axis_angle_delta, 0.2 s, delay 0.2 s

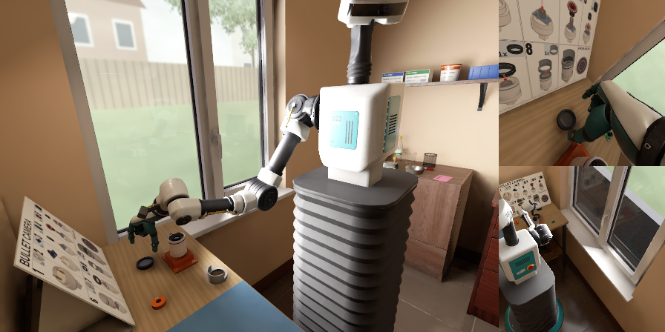R 562 -405 81, 13 -7 -99, 44 -89 12, 52, tips 15 1 124, 15 93 126, 7 43 74, -10 41 65, -22 39 60. Base. Camera 742 326 520, -64 -72 -28, -74 68 -5

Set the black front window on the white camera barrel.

position: 0.0 0.0 -1.5; rotation: -0.72 -0.69 -0.11 0.5; gripper: 5.2; thumb: 0.0 0.0 0.0; index: 0.0 0.1 0.0; middle: 0.0 0.0 0.0; ring: 0.0 0.0 0.0; little: 0.1 0.0 -0.1
base: 0.0 0.0 0.0
